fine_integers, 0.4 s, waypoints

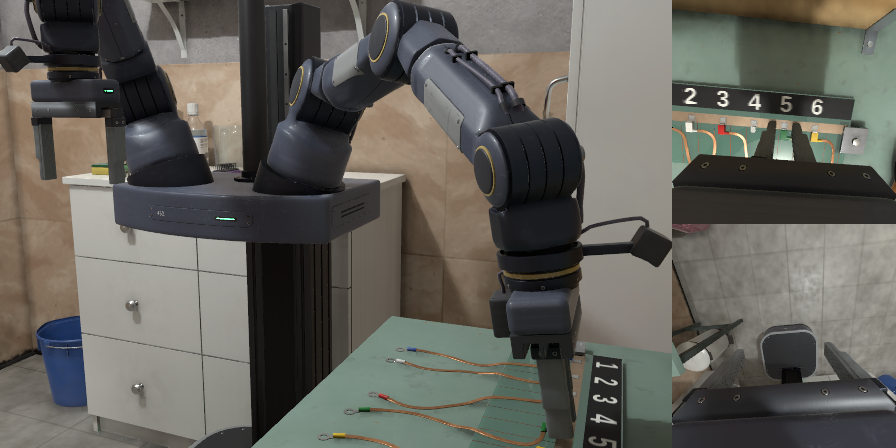R 445 13 201, 0 0 -100, 0 -100 0, 110. L 539 639 23, -1 18 -98, 100 0 -1, 21. Camera 1097 670 295, -90 -39 -19, -40 92 -1
44515,1315,20149,31399,-9,-31,11000,53876,63905,2271,-21250,-21261,-1820,2100

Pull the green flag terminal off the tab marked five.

44515,1315,20145,31408,-9,-19,11000,53905,63841,1997,-21252,-21270,-1895,2100
